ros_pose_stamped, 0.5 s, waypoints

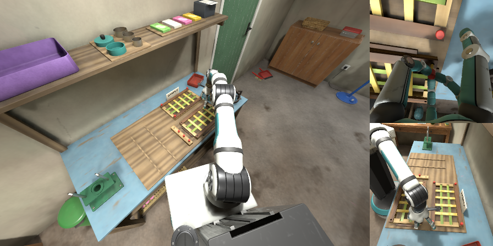R 750 -242 79, 0 0 -100, -28 -96 0, 11, tips 0 -13 132, 89 -29 145, 8 11 132, -8 11 132, -90 -29 145. Base. Camera 14 166 881, 56 -16 -82, -27 -96 0
pose: {position: {x: 0.7499, y: -0.2418, z: 0.0787}, orientation: {x: -0.990, y: 0.143, z: -0.001, w: 0.001}}
gripper: {position: 0.0107}
thumb: {thumb_x: 0.0000, thumb_y: -0.0125, thumb_z: 0.1319}
index: {index_x: 0.0889, index_y: -0.0292, index_z: 0.1454}
middle: {middle_x: 0.0084, middle_y: 0.0114, middle_z: 0.1324}
ring: {ring_x: -0.0078, ring_y: 0.0109, ring_z: 0.1318}
little: {little_x: -0.0900, little_y: -0.0294, little_z: 0.1449}
base: {forward: 0.0000, left: 0.0000, turn_left: 0.000}

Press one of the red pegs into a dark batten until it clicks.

pose: {position: {x: 0.7492, y: -0.2428, z: 0.0695}, orientation: {x: -0.990, y: 0.143, z: -0.001, w: 0.001}}
gripper: {position: 0.0000}
thumb: {thumb_x: 0.0000, thumb_y: 0.0044, thumb_z: 0.1167}
index: {index_x: 0.0888, index_y: -0.0293, index_z: 0.1455}
middle: {middle_x: -0.0026, middle_y: -0.0036, middle_z: 0.1169}
ring: {ring_x: 0.0016, ring_y: -0.0033, ring_z: 0.1185}
little: {little_x: -0.0889, little_y: -0.0292, little_z: 0.1451}
